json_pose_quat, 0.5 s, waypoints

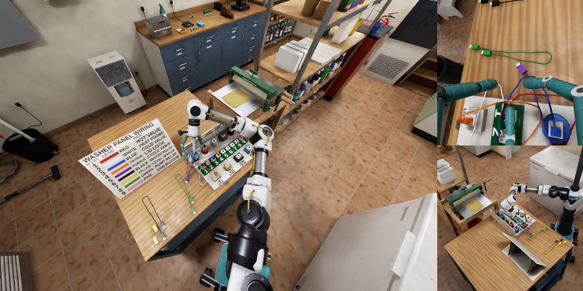R 456 -421 142, -7 57 -82, 49 -69 -53, 44, tips 0 -28 200, 25 14 200, -25 14 200. Base. Head -71 56. Camera 181 -79 901, 18 -53 -83, -95 -32 0
{"arm": {"position": [0.456, -0.421, 0.142], "rotation": [0.300, -0.918, -0.254, -0.045], "gripper": 0.044, "thumb": [0.000, -0.028, 0.200], "index": [0.025, 0.014, 0.200], "middle": [-0.025, 0.014, 0.200]}, "base": [0.000, 0.000, 0.000], "head": [-1.246, 0.975]}

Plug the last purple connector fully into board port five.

{"arm": {"position": [0.475, -0.363, 0.064], "rotation": [0.350, -0.931, -0.100, 0.038], "gripper": 0.045, "index": [0.025, 0.015, 0.199]}}
